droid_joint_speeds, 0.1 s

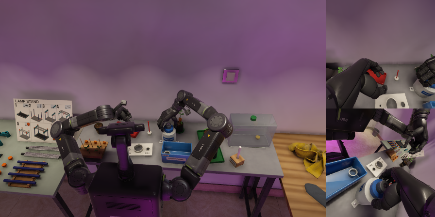R joints 136 34 -125 83 -22 75 98, 487 -130 131, 0 0 -100, -37 93 0, 64, tips 15 8 124, 21 86 126, 4 86 126, -13 86 122, -28 88 109. L joints 107 40 -56 126 74 -102 109, 447 88 224, 17 -47 -87, -94 -34 0, 31, tips 15 -24 124, 23 -70 126, 6 -70 125, -10 -40 66, -21 -39 60. Torso joints 184. Base. Camera -469 -251 1089, 76 12 -64, 11 -99 -5

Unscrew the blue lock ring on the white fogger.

[-0.03, -0.06, 0.03, -0.06, -0.02, 0.12, -0.10, 0.40, 0.000, 0.023, 0.000, 0.000, -0.034, 0.000, 0.000, -0.024, 0.000, 0.000, -0.026, 0.000, -0.001, -0.024, -0.001, 0.00, 0.01, 0.00, 0.00, 0.00, 0.00, 0.00, 0.67, 0.000, 0.000, 0.000, 0.000, 0.000, 0.000, 0.000, 0.000, 0.000, 0.000, 0.000, 0.000, 0.000, 0.000, 0.000, 0.000, 0.000, 0.000, 0.00]
